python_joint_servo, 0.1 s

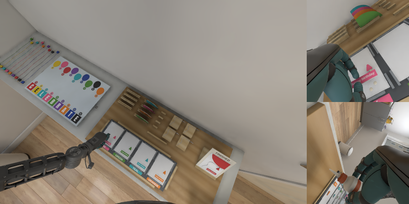R joints -63 72 -44 105 10 46 -111, -58 -234 122, 75 57 -33, -64 74 -19, 27, tips 15 25 124, 24 67 126, 6 67 125, -11 43 55. L joints 7 80 -76 119 -33 -24 91, 254 304 59, 1 -1 -100, -88 47 -2, 3, tips 18 -33 106, 19 -58 108, 6 -44 69, -10 -41 61. Torso joints 676. Base. Head 3 69. Camera 216 2 874, 36 2 -93, 4 -100 0
right.servo_j([-1.106, 1.264, -0.776, 1.839, 0.171, 0.804, -1.944])
right.gripper.move(0.027)
right.move_thumb(0.015, 0.025, 0.124)
right.move_index(0.024, 0.067, 0.126)
right.move_middle(0.006, 0.067, 0.125)
right.move_ring(-0.011, 0.043, 0.055)
left.servo_j([0.117, 1.398, -1.331, 2.075, -0.576, -0.423, 1.596])
left.gripper.move(0.003)
left.move_thumb(0.018, -0.033, 0.106)
left.move_index(0.019, -0.058, 0.108)
left.move_middle(0.006, -0.044, 0.069)
left.move_ring(-0.010, -0.041, 0.061)
torso.move(0.676)
base.move(0.000, 0.000, 0.000)
head.move(0.045, 1.201)

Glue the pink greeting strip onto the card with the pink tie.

right.servo_j([-1.103, 1.261, -0.778, 1.835, 0.168, 0.805, -1.941])
right.gripper.move(0.012)
right.move_thumb(0.016, 0.033, 0.123)
right.move_index(0.023, 0.063, 0.124)
right.move_middle(0.006, 0.064, 0.124)
left.servo_j([0.163, 1.343, -1.399, 1.997, -0.646, -0.419, 1.658])
left.gripper.move(0.000)
left.move_thumb(0.017, -0.035, 0.105)
left.move_index(0.019, -0.055, 0.107)
left.move_middle(0.006, -0.043, 0.069)
torso.move(0.677)
head.move(0.043, 1.201)
